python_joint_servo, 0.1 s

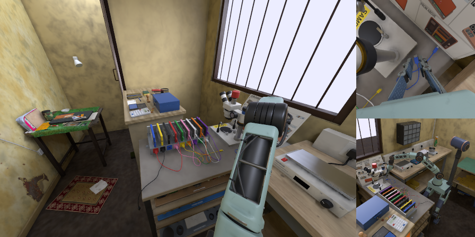R joints 49 45 -14 63 22 57 -35, 450 -564 895, 27 -17 -95, -53 -85 0, 20. Torso joints 227. Base. Camera 6 107 1391, 83 -27 -48, -31 -95 0
arm.servo_j([0.849, 0.793, -0.253, 1.097, 0.375, 1.000, -0.602])
arm.gripper.move(0.020)
torso.move(0.227)
base.move(0.000, 0.000, 0.000)

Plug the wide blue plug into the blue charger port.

arm.servo_j([0.849, 0.786, -0.251, 1.128, 0.377, 0.977, -0.611])
